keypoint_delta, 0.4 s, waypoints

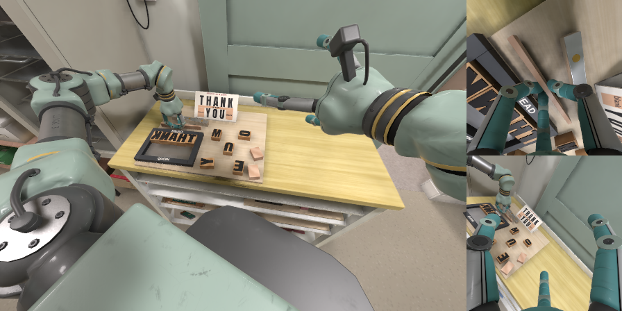R 124 167 299, -34 29 89, 93 0 36, 142, tips 0 -82 147, 71 41 147, -71 41 147. L -253 515 605, 1 100 7, 11 -7 99, 6, tips 0 13 146, 7 -6 143, -8 -7 143. Base. Camera 546, 0 77 64, 100 0 0

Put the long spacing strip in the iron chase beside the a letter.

R500500500 L500479499499500495500499507t500484492i485512489m514510490 B500500500
